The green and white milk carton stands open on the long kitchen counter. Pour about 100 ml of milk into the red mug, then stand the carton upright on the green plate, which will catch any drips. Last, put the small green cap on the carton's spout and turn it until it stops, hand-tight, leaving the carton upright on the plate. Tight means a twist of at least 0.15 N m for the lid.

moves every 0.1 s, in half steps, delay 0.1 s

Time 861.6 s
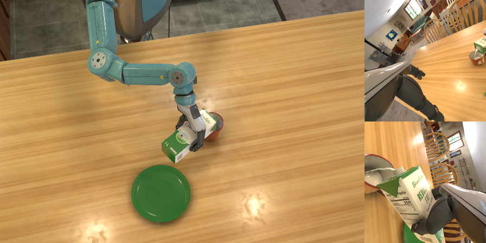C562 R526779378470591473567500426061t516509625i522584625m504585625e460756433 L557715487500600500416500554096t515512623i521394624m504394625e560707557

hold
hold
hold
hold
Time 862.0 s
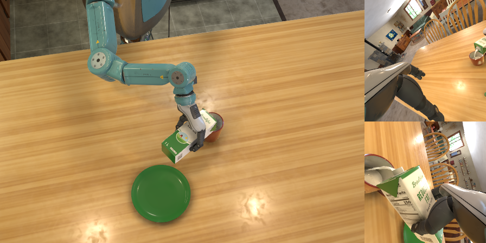C562 R526779378470591473567500426061t516509625i522584625m504585625e460756433 L557715487500600500416500554096t515512623i521394624m504394625e560707557

hold
hold
hold
hold
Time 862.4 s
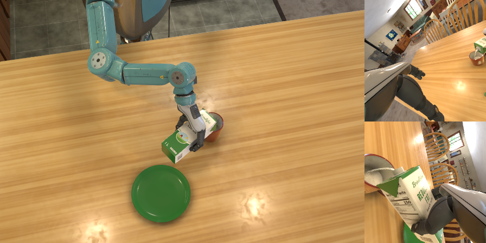C562 R526779378470591473567500426061t516509625i522584625m504585625e460756433 L557715487500600500416500554096t515512623i521394624m504394625e560707557

hold
hold
hold
hold
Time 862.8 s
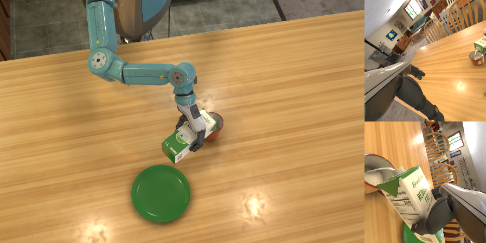C562 R526779378470591473567500426061t516509625i522584625m504585625e460756433 L557715487500600500416500554096t515512623i521394624m504394625e560707557

hold
hold
hold
hold
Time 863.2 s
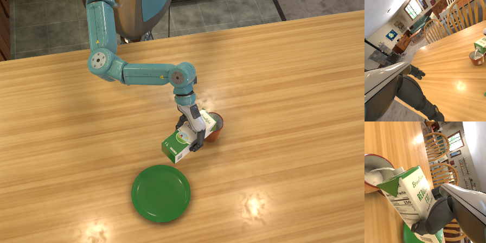C562 R526779378470591473567500426061t516509625i522584625m504585625e460756433 L557715487500600500416500554096t515512623i521394624m504394625e560707557

hold
R500496503498500501500
hold
hold
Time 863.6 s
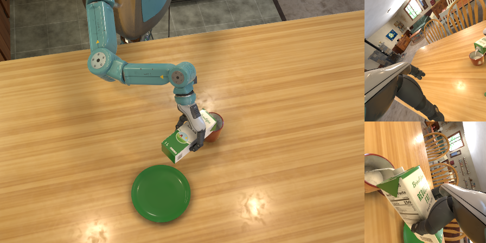C562 R526779379469591472567500426061t516509625i522584625m504585625e460756433 L557715487500600500416500554096t515512623i521394624m504394625e560707557

R500496500
R500496500498500501500
R501496502
R501498502502500499500
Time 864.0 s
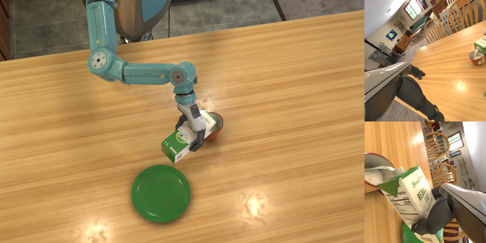C562 R526778378468590471567500426061t516509625i522584625m504585625e460756433 L557715487500600500416500554096t515512623i521394624m504394625e560707557

R500504500508500491500
R496512498516500484500
R495516497517500480500
R497514497516500482500
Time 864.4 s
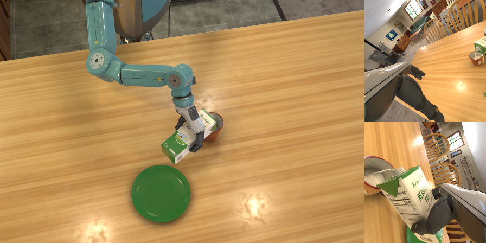C562 R526780378475594478567500426061t516509625i522584625m504585625e459757433 L557715487500600500416500554096t515512623i521394624m504394625e560707557

R500506500511500488500
hold
hold
hold
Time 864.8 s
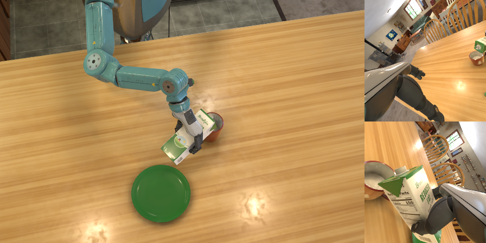C562 R526782378482597484567501426061t516509625i522584625m504585626e456758433 L557715487500600500416500554096t515512623i521394624m504394625e560707557

hold
hold
hold
hold
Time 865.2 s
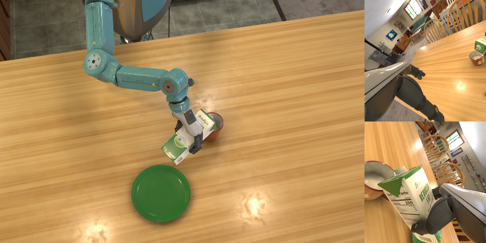C562 R526782378482597484567501426061t516509625i522584625m504585626e456758433 L557715487500600500416500554096t515512623i521394624m504394625e560707557

hold
hold
hold
hold
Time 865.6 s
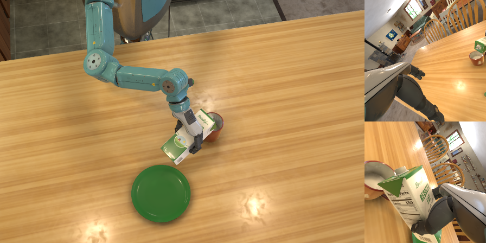C562 R526782378482597484567501426061t516509625i522584625m504585626e456758433 L557715487500600500416500554096t515512623i521394624m504394625e560707557

hold
hold
hold
hold
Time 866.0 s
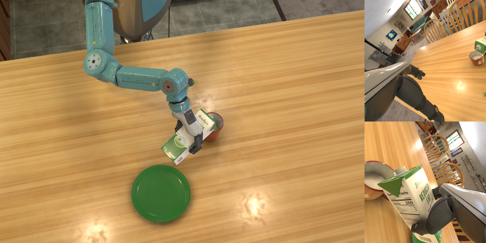C562 R526782378482597484567501426061t516509625i522584625m504585626e456758433 L557715487500600500416500554096t515512623i521394624m504394625e560707557

hold
hold
hold
hold
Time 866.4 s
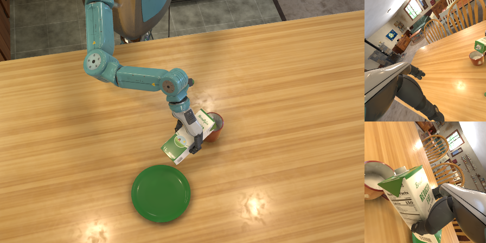C562 R526782378482597484567501426061t516509625i522584625m504585626e456758433 L557715487500600500416500554096t515512623i521394624m504394625e560707557

hold
hold
hold
hold
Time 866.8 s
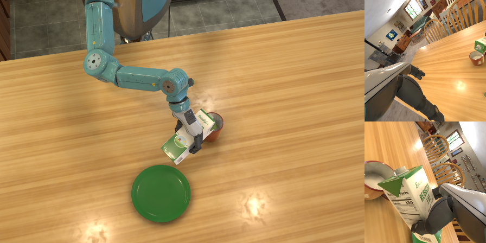C562 R526782378482597484567501426061t516509625i522584625m504585626e456758433 L557715487500600500416500554096t515512623i521394624m504394625e560707557

hold
hold
R501500502505500493500
R501504502511500485500
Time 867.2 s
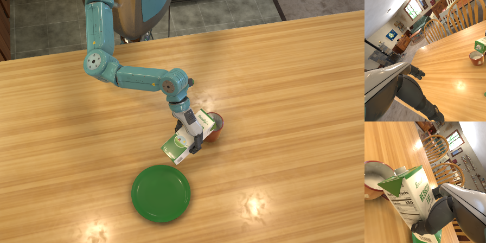C562 R526782379482597484567500426061t516509625i522584625m504585626e456758433 L557715487500600500416500554096t515512623i521394624m504394625e560707557

R499504498519502479500
R496504495521504475500
R488498486521508472500
R481490474520514471500
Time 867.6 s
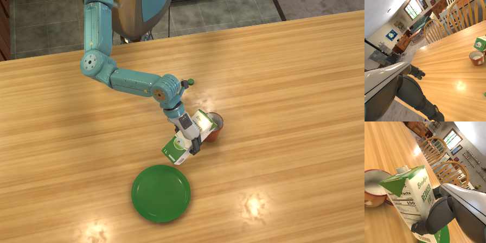C562 R527784379495600496566500425061t516509625i522584625m504585626e454759433 L557715487500600500416500554096t515512623i521394624m504394625e560707557

R473484465518518472500e476492499
R471484462517520473500e477490498
R470482460514520473500
R471484462514520473500
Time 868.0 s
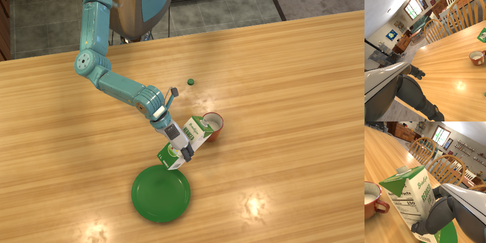C562 R522781371519598510555498417061t516509625i522584625m504585626e449758433 L557715487500600500416500554096t515512623i521394624m504394625e560707557

R469484463514522473500
R469486463514522473500
R471490465514522473500
R472494466513522471500
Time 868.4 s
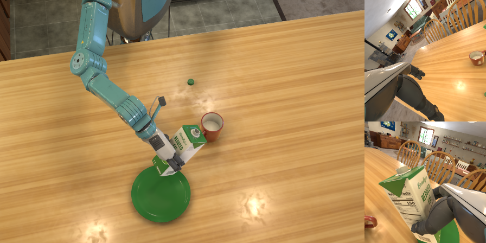C562 R517779364540590516541497409061t515509625i522584625m504585626e445758433 L557715487500600500416500554096t515512623i521394624m504394625e560707557

R472498466510522471500
R473500468510522471500
R476504471510522471500
R476508471507522471500
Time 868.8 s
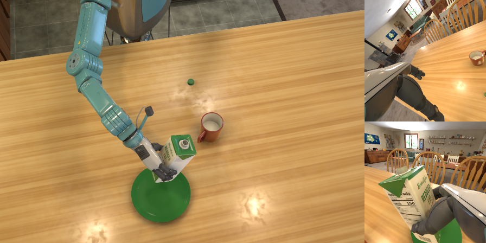C562 R512778357561578515526498403061t515509625i522584625m504585626e442759434 L557715487500600500416500554096t515512623i521394624m504394625e560707557

R475510474504522471500
R475512474504522471500
R477514475504522471500
R480516475504522471500
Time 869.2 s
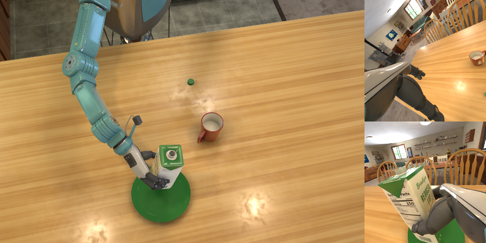C562 R508780350578563506509498400061t514509625i521584625m504585626e437764436 L557715487500600500416500554096t515512623i521394624m504394625e560707557

R482520478504520473500
R485526482503516479500
R491536489503510487500
R497540497
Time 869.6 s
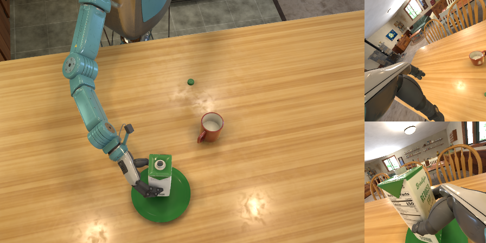C562 R505784346587549498497500400061t514509625i521584625m504585626e436769438 L557715487500600500416500554096t515512623i521394624m504394625e560707557

R497526500
R498508501t506544489m500482496
hold
hold
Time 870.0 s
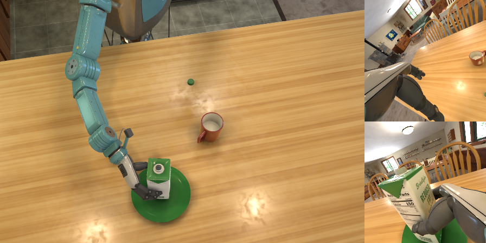C562 R504790345588547496495501400061t514509625i521584625m504585626e437772439 L557715487500600500416500554096t515512623i521394624m504394625e560707557

R500498500
R500500500
R500504500
R499506498501500502500
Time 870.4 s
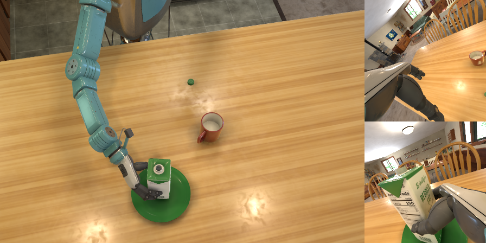C562 R504790345588547496496501400061t515508625i521584625m504584626e437772439 L557715487500600500416500554096t515512623i521394624m504394625e560707557

R500506497
R500506500
R501508502
R500508500
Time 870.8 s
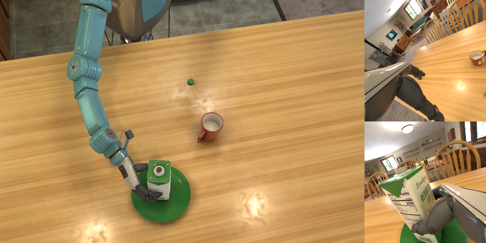C562 R504792345588548497495501400061t515508625i521584625m504584626e438773439 L557715487500600500416500554096t515512623i521394624m504394625e560707557

R500508500
R498508501
R498512501
R499498498
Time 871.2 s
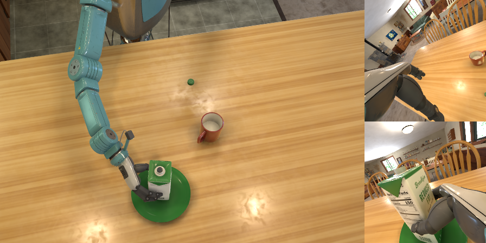C562 R504793345588547496495501400061t516508625i522584625m504584626e439773440 L557715487500600500416500554096t515512623i521394624m504394625e560707557

hold
hold
hold
hold
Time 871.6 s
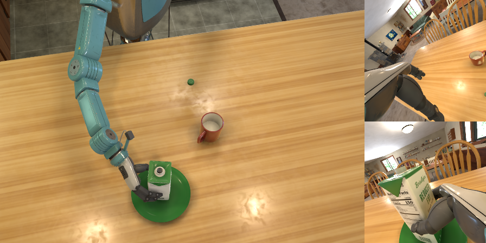C562 R504793345588548497496501400061t516508625i522584625m504584626e439773439 L557715487500600500416500554096t515512623i521394624m504394625e560707557

R500498500
R500500500t501523497i499484498m500491498
Rt500501500i500499500m500499500
Rt500499500i500501500m500501500
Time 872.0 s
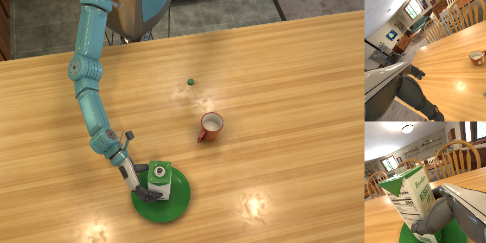C562 R504793345588548497496501400062t516507625i521584625m504584625e439773439 L557715487500600500416500554096t515512623i521394624m504394625e560707557

R498502501501500502500t501500500i500502500m500502500
Rt501500500i500502500m500502500
Rt501499500i500503500m500503500
R500500500t500493500i500508500m500508500
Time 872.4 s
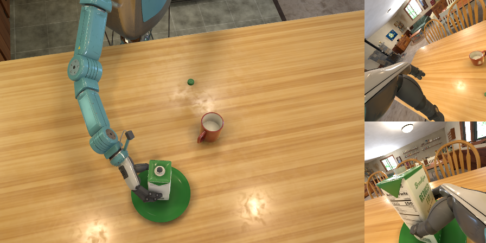C562 R504793345587548497495501400068t516504624i521587625m504587626e439773439 L557715487500600500416500554096t515512623i521394624m504394625e560707557

Rt499489499i500513500m500513500
Rt499491500m500510500
Rt499496500i500504500m500504500
hold
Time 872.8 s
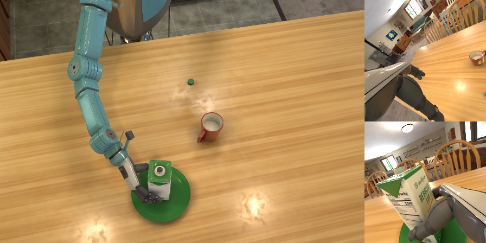C562 R504793345587549497495502400090t515494624i522600625m504599626e439773439 L557715487500600500416500554096t515512623i521394624m504394625e560707557

Rt500501500
hold
hold
hold
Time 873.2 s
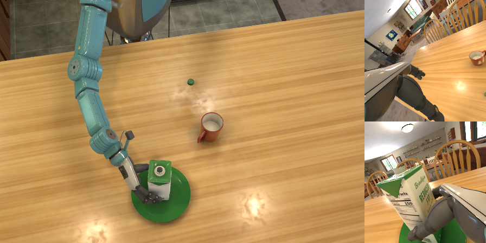C562 R504793345587548497495502400089t515495624i521599626m504598626e439773439 L557715487500600500416500554096t515512623i521394624m504394625e560707557

hold
R494496499
R483492501
R470486501
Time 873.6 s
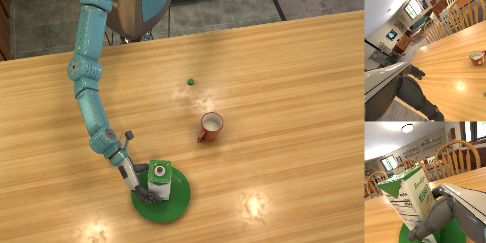C562 R503793345587548497495502400089t515495624i521599626m504598626e439773439 L557715487500600500416500554096t515512623i521394624m504394625e560707557

R460482502
R450476502
R443472503
R440474503
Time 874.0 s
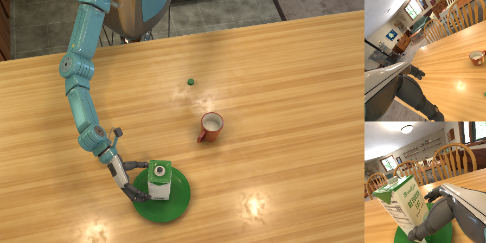C562 R494789345587549497495501400089t515495624i521599626m504598626e432771440 L557715487500600500416500554096t515512623i521394624m504394625e560707557

R446476503
R460482502
hold
R496500501
